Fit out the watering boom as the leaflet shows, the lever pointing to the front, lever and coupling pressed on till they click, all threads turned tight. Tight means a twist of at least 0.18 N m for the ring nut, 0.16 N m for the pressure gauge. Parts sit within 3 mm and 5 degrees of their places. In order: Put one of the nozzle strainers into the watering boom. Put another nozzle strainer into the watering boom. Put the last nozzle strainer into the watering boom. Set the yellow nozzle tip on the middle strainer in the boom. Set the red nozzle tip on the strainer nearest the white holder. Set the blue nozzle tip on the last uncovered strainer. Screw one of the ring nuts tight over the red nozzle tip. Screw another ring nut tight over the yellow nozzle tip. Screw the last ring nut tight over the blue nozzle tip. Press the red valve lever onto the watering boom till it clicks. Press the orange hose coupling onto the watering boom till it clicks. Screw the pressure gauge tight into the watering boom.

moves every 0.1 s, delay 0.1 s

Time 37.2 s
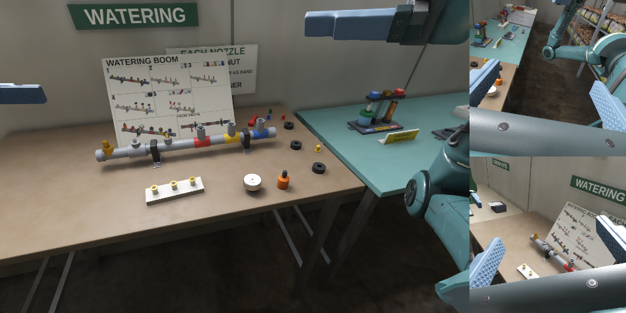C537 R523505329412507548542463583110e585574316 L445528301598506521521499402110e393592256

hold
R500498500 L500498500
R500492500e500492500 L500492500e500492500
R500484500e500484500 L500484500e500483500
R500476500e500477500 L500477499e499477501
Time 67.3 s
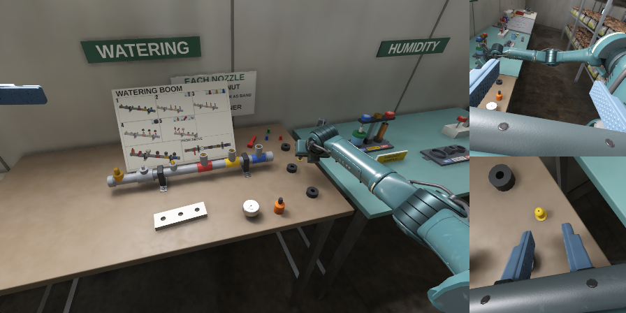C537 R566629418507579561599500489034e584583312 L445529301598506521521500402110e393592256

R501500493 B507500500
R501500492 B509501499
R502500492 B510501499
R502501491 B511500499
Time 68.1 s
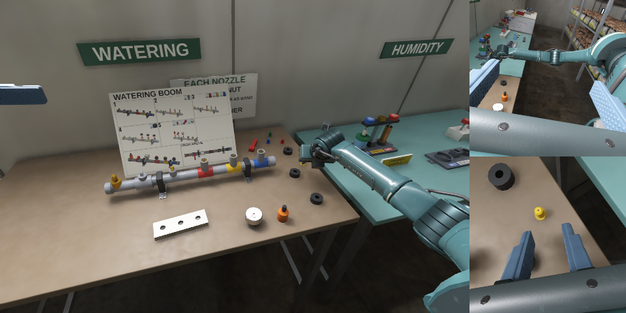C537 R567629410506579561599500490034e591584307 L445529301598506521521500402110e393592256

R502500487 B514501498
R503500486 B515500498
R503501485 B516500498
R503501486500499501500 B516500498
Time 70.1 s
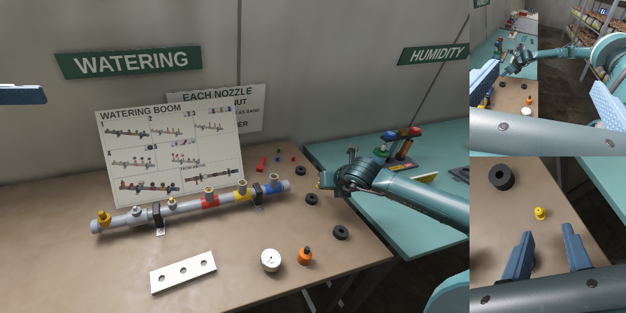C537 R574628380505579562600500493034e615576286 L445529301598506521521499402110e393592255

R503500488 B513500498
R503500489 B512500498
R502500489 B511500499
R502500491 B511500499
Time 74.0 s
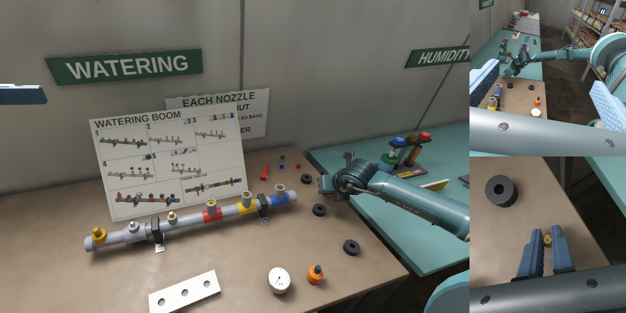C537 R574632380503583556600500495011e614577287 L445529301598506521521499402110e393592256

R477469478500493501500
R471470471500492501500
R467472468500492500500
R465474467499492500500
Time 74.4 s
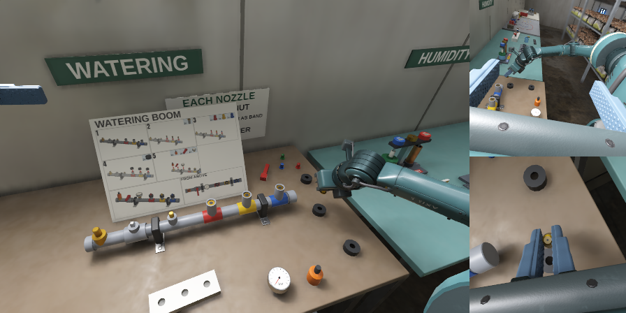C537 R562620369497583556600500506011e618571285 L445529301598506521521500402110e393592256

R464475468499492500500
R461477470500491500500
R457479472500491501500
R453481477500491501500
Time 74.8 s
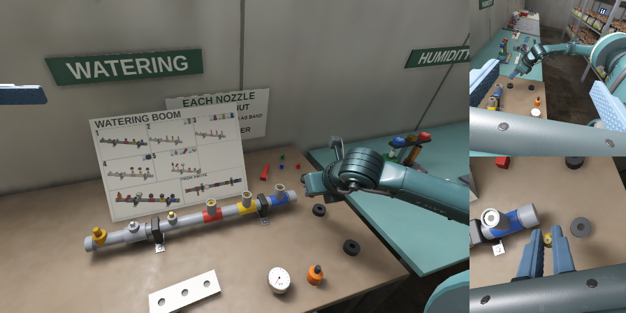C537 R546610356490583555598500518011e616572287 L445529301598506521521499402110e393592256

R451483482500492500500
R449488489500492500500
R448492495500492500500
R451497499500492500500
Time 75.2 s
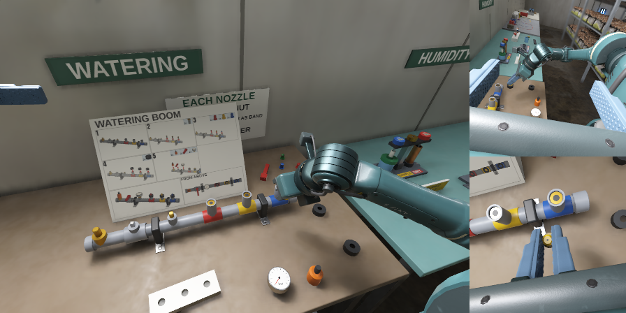C537 R525605350483583553596500530011e602584298 L445529301598506521521499402110e393592256

R456501502500493500500
R468507506500494500500
R479512507500495501500
R490509505
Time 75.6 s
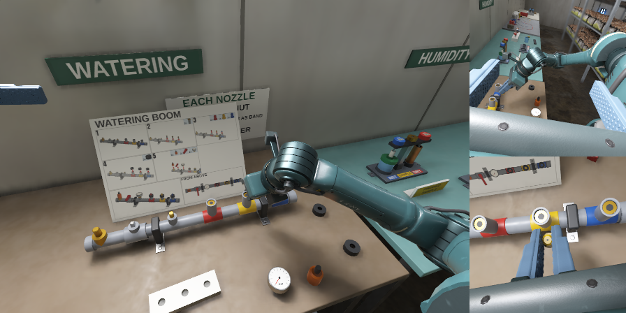C537 R512607352479583552593500537011e591588304 L445529301598506521521499402110e393592256

hold
R499500500500500500500
R500500500
R500500501
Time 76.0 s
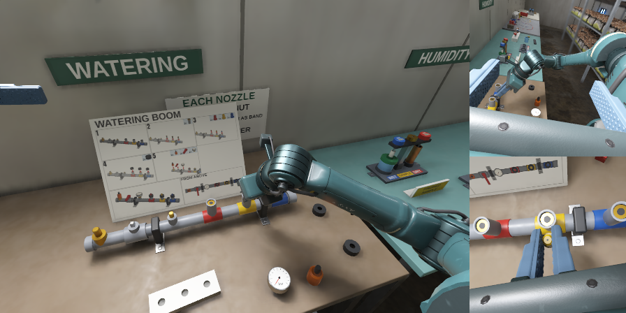C537 R510608352478583551592500539011e589589304 L445529301598506521521500402110e393592256

R498500505
R496501510
R494502513
R494504514
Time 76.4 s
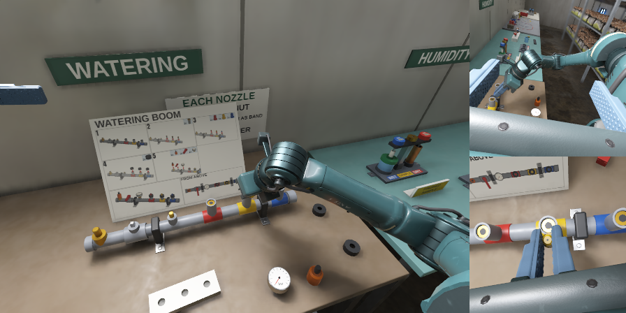C537 R509609356478583551592501539011e587589305 L445529301598506521521499402110e393592256

R495504511
R496505508
R498506504
R500507501
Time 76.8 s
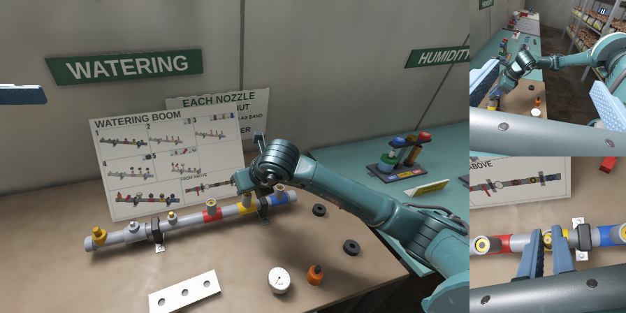C537 R507611360478583551592501539011e585590306 L445529301598506521521499402110e393592256

R500507500
R500505500
R500504500
R500503500
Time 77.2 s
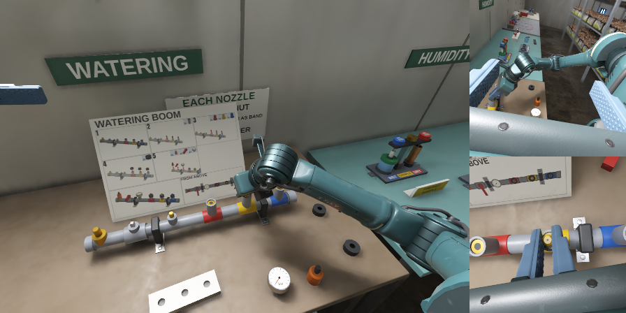C537 R507613360478583551592501539011e585591305 L445529301598506521521499402110e393592256

R500502500
hold
hold
R500501500500500500523
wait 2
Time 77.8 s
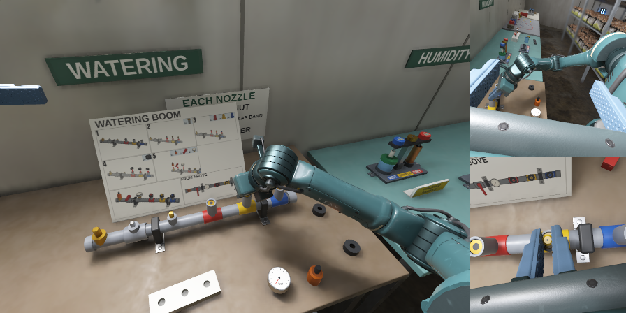C537 R507614360478583551592501539015e585591305 L445529301598506521521500402110e393592256

R500500500
hold
hold
R502493498
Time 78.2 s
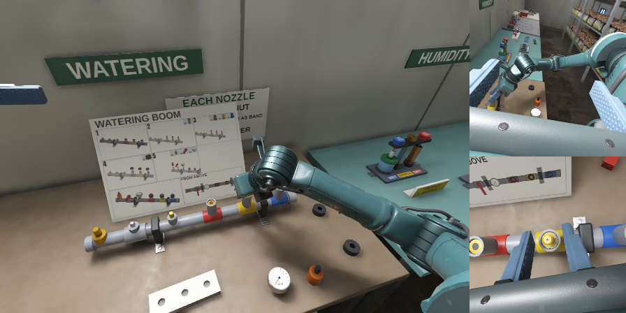C537 R507614360478583551592501539034e585591305 L445529301598506521521499402110e393592256

R504482494
R515476496500503500500
R532477503500506500500
R545483512501507500500
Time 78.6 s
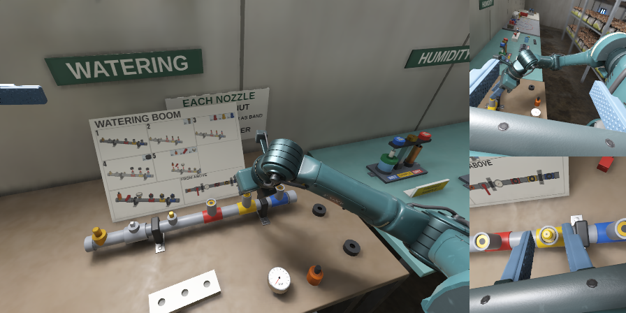C537 R511606358479583552593501536034e590587305 L445529301598506521521499402110e393592256

R552491519501508500500
R551499526500508500500
R547505533500508500500
R542510539501508499500
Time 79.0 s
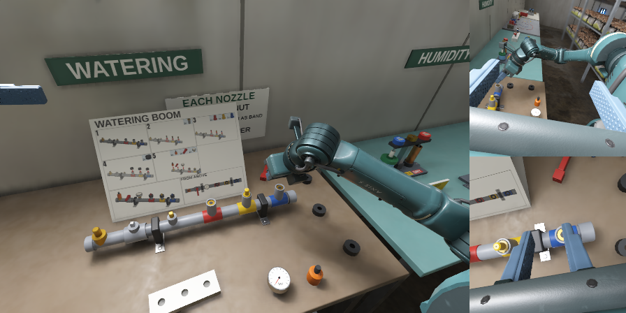C537 R529603365484582554596501527034e600582301 L445529301598506521521500402110e393592256

R537514543501508499500
R533516546501508500500
R529518547501508500500
R526521546501508500500
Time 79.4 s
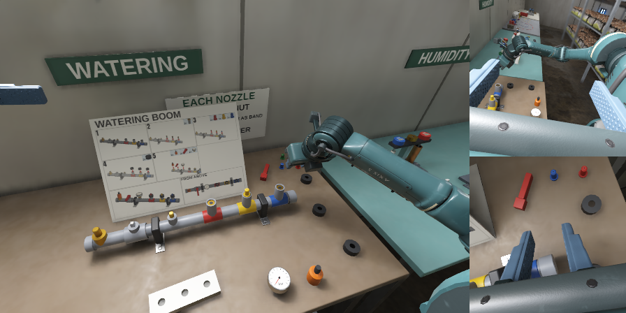C537 R547609386492582557599500514034e601581301 L445529301598506521521499402110e393592256

R523525545501508499500
R520528542501508499500
R515530537501507499500
R509529529501506500500
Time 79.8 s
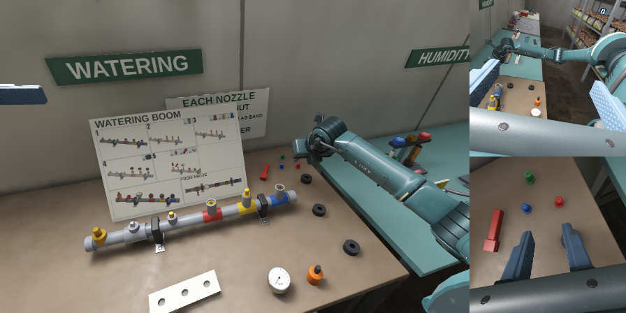C537 R557620404499582557600500502034e591583307 L445529301598506521521499402110e393592256

R504526522501505500500
R501518514501503499500
hold
R499501501
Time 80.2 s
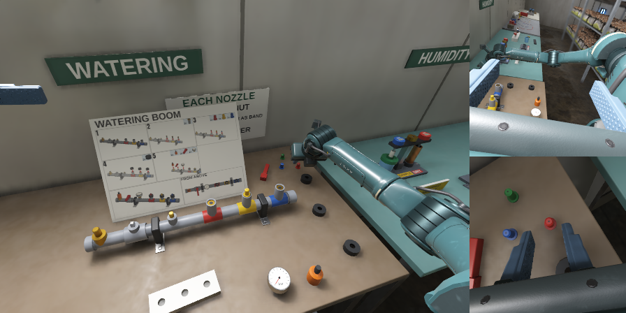C537 R559629412502581558600500496034e585585310 L445529301598506521521499402110e393592256

hold
hold
R501510507500501501500
R502519513501501501500
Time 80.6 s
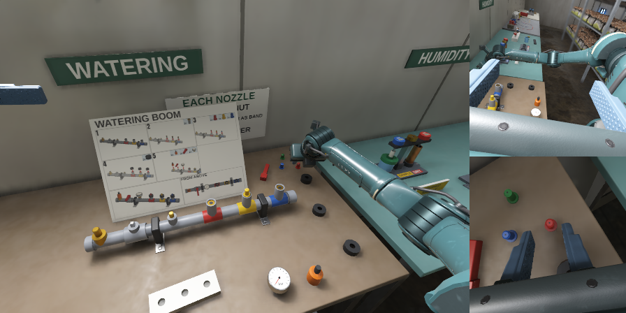C537 R559629412503581558600499496034e585585310 L445529301598506521521499402110e393592256

R502521515
R502517512
R501509507
hold
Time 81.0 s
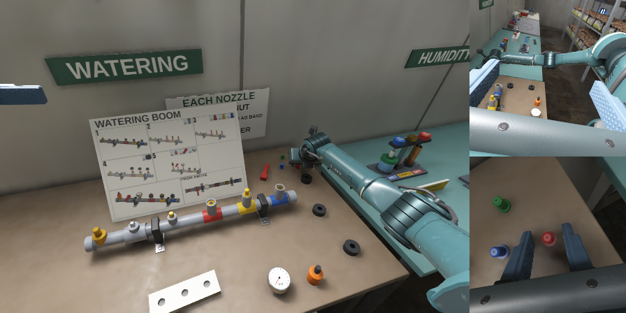C537 R560637418502581559600500496034e579585313 L445529301598506521521499402110e393592256

hold
hold
R500500500500501500476
hold
R500500500500500500500
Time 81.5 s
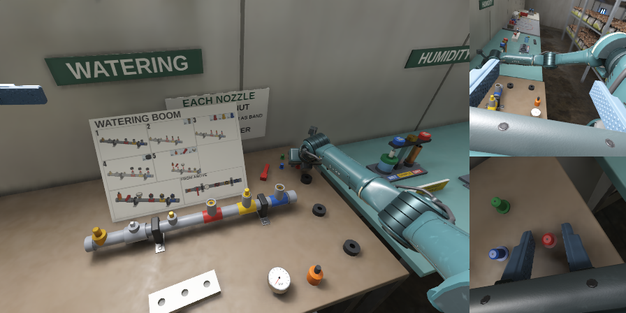C537 R560638418503581559600500495029e578585313 L445529301598506521521499402110e393592256

hold
hold
R500501500500500500497
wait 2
R500499499
R498489498500499500500
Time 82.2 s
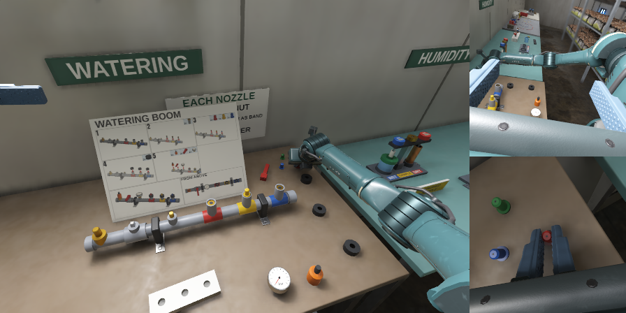C537 R560638418503581559600500495011e578585313 L445529301598506521521500402110e393592256

R494476495500497500500
R485467486500495500500
R476465477500492500500
R470465470499491500500
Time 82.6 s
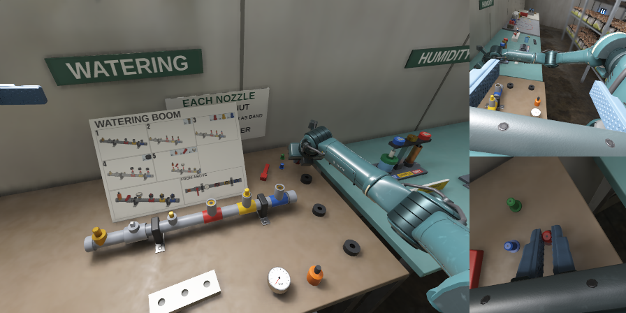C537 R556627414500581559600500501011e585584311 L445529301598506521521499402110e393592256

R468465467499491500500
R466468466500491501500
R465469465500490501500
R464472464499490500500
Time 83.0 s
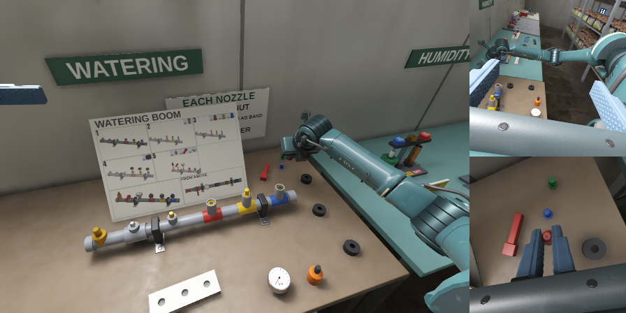C537 R542613400492581559599500514011e591583308 L445529301598506521521499402110e393592256

R463474463499491500500
R462478462499491500500
R461482461500490500500
R459487460500490501500
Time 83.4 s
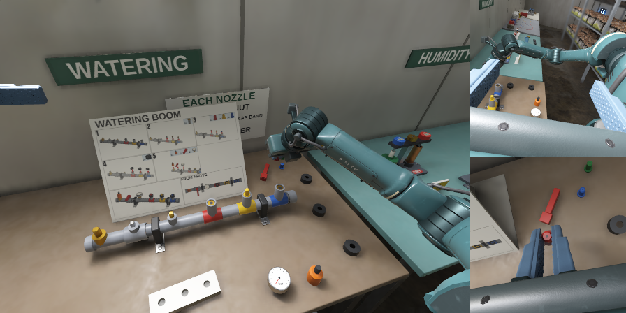C537 R529604386485581557597500525011e591582308 L445529301598506521521499402110e393592256

R459492459500491501500
R459497458499491500500
R459501458499490500500
R458506458500490500500
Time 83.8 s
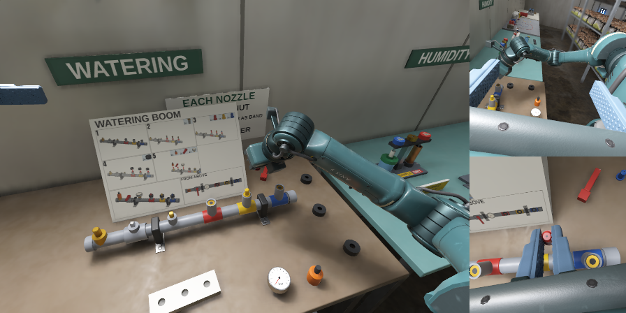C537 R512600369478581554592500538011e587584309 L445529301598506521521499402110e393592256

R460510460500491500500
R462512464499492500500
R466514470499492500500
R473516481500493500500
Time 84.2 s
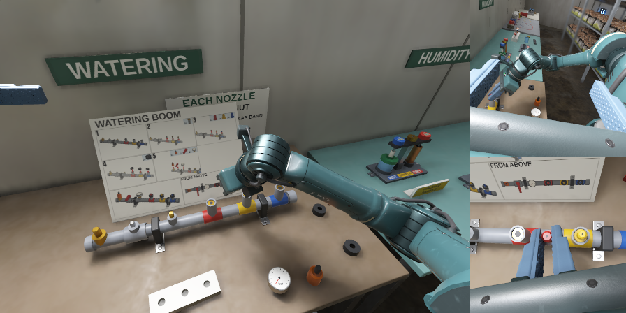C537 R494604351470581550586500551011e576591310 L445529301598506521521499402110e393592256

R480516490500495501500
R489510497500497501500
R496504499500499500500
hold
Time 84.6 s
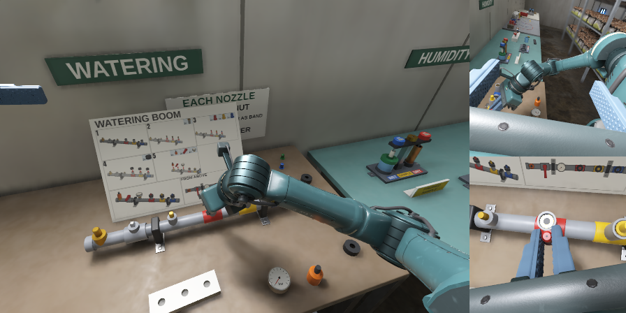C537 R487610347467581548583500556011e574593309 L445529301598506521521499402110e393592256

R500500500
R500500502
R497501507
R493502511
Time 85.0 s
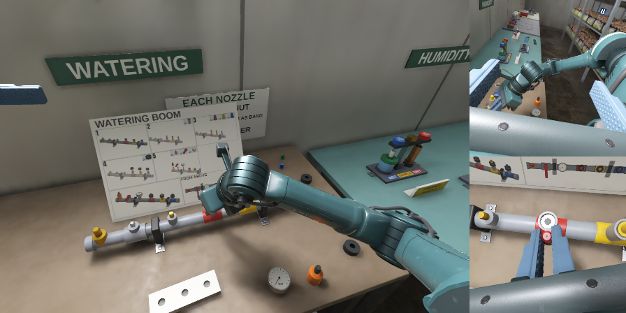C537 R486610347467581548582500557011e573593309 L445529301598506521521499402110e393592256

R491503512
R493504510
R496505506
R499505502
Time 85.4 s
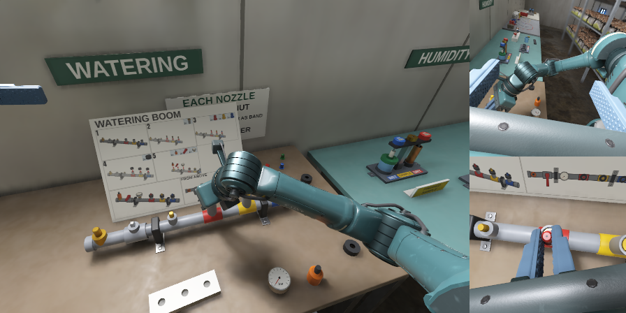C537 R483611352467581548582500557011e570593310 L445529301598506521521499402110e393592256

R500505500
R500505500
R500504500
R500503500
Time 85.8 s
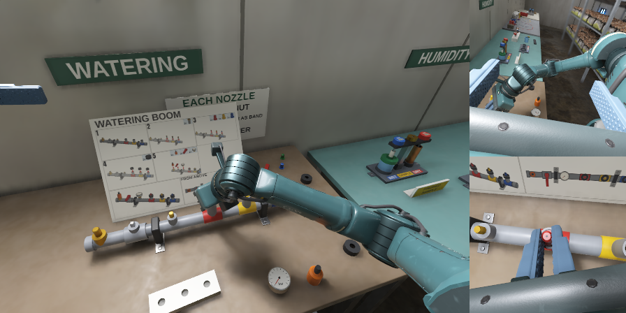C537 R483613352467581548582500557011e570594310 L445529301598506521521499402110e393592256

R500502500
hold
hold
R500501500500500500523
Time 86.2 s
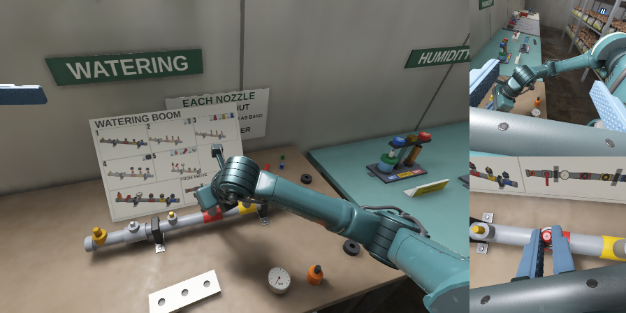C537 R483614352467581548582500557011e570594310 L445529301598506521521500402110e393592256

hold
hold
hold
hold
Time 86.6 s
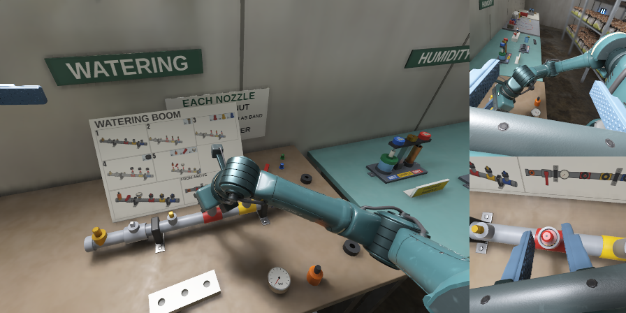C537 R483614352467581548582500557034e571594310 L445529301598506521521499402110e393592256

hold
R502493498
R505483495500501500500
R513475501500503500500
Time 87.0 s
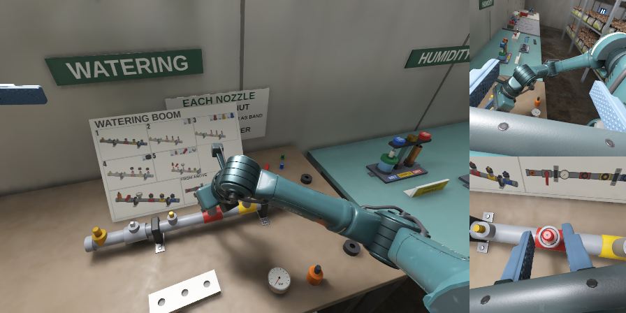C537 R484611351467581549583500556034e571593310 L445529301598506521521499402110e393592256

R525473514500505500500
R534476528500508500500
R538480535500509500500
R539486539500509500500
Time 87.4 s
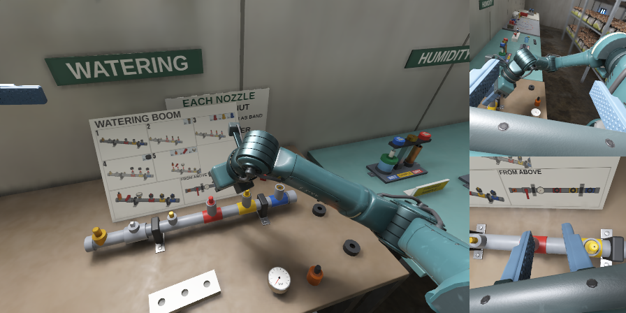C537 R494602358471581551587500549034e575589312 L445529301598506521521500402110e393592256

R540491540500509500500
R540497541500509499500
R540503540500509499500
R539511539500509500500
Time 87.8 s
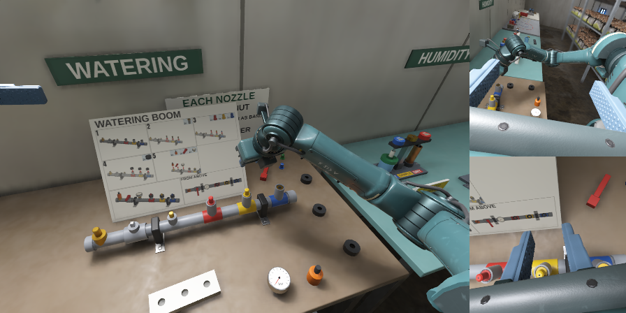C537 R511599375478581554593500537034e583584312 L445529301598506521521499402110e393592256

R538517538500509500500
R537524537500509500500
R535528535501509500500
R533531533501509500500
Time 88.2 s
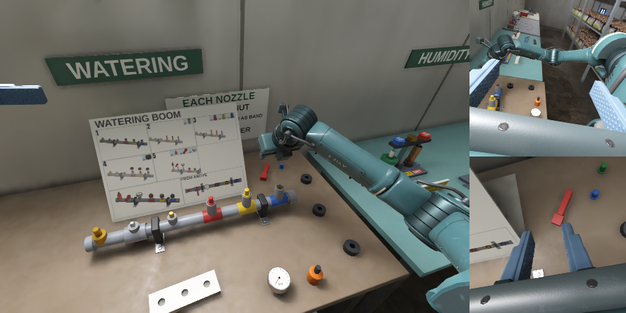C537 R529608393486581557597501523034e587583310 L445529301598506521521499402110e393592256

R532533532500509500500
R529533531500509500500
R524531528501508499500
R517527524501507499500
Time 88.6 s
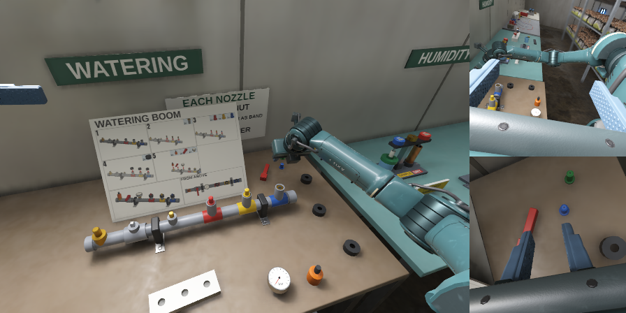C537 R540620404492581558599501512034e586584310 L445529301598506521521499402110e393592256

R512524519501505500500
R505517512500503500500
R502508505
hold
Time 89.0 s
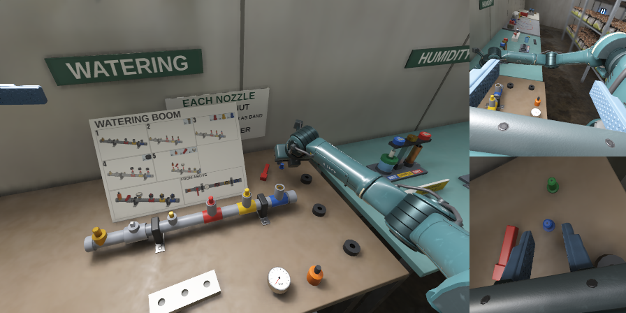C537 R544629411496581558600500506034e580585312 L445529301598506521521499402110e393592256

hold
hold
R499510507
R499519513
R498522514
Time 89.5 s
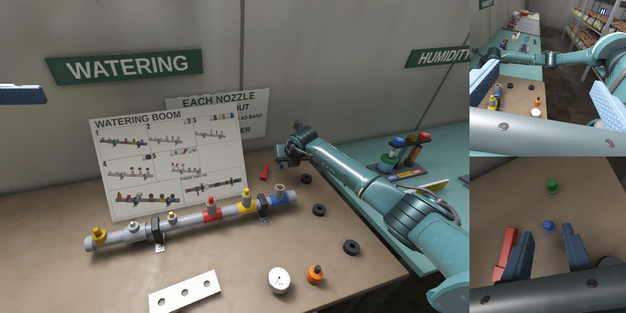C537 R544631413497581558600500506034e576585314 L445529301598506521521500402110e393592256

R499517511501500500500
R499509507
hold
hold
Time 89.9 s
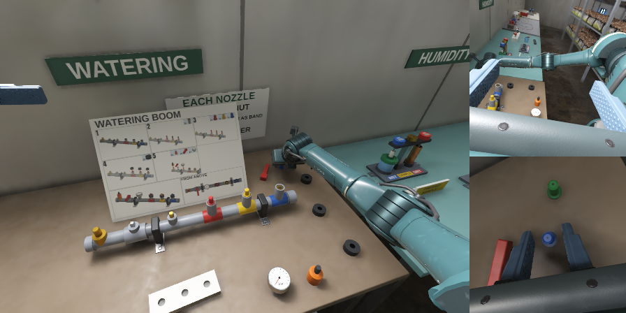C537 R544637417497581559600500506034e572586315 L445529301598506521521499402110e393592256

hold
R500500499500500500475
hold
hold
hold
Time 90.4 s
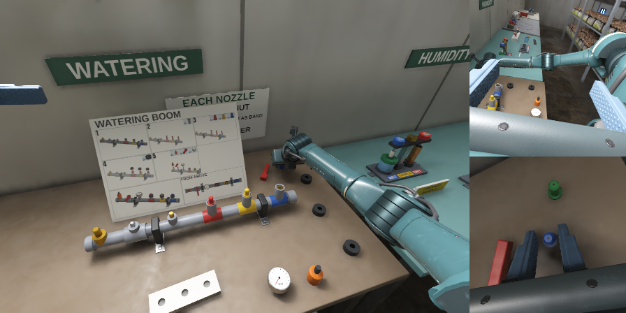C537 R544637417497581559600500506021e572586315 L445529301598506521521499402110e393592256

hold
hold
R500494500
R500484498
R498473491500499500500
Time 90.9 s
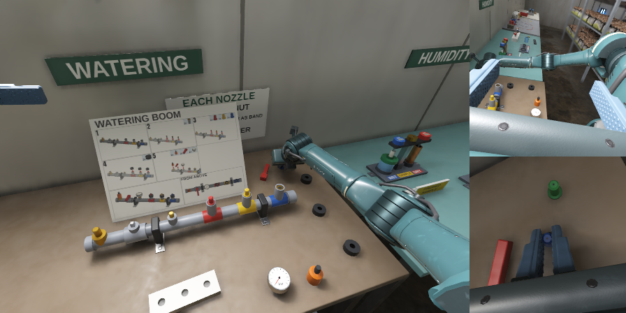C537 R544636417497581559600500506011e574585315 L445529301598506521521499402110e393592256

R496467479500498500500
R494466468500498500500
R493466462500498500500
R492470458499497500500
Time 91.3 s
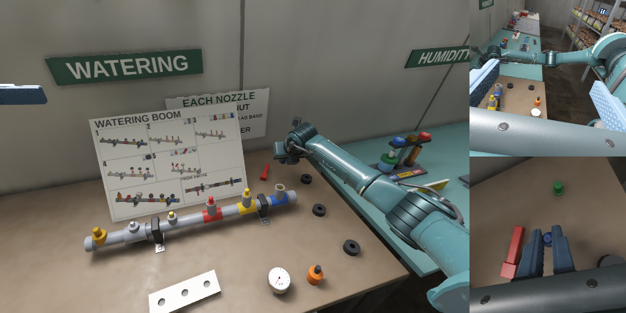C537 R542624409495581559600500508011e582584312 L445529301598506521521499402110e393592256

R492472455499497500500
R492475454499497501500
R491478452499497501500
R490483451499497500500
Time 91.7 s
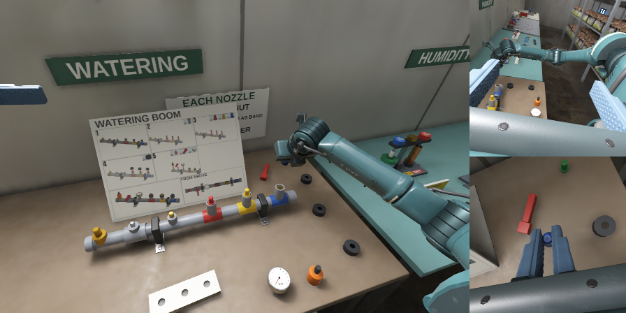C537 R539610388493581559599500512011e596582304 L445529301598506521521499402110e393592256

R490487450
R491492452500498500500
R491497455499497501500
R492504465
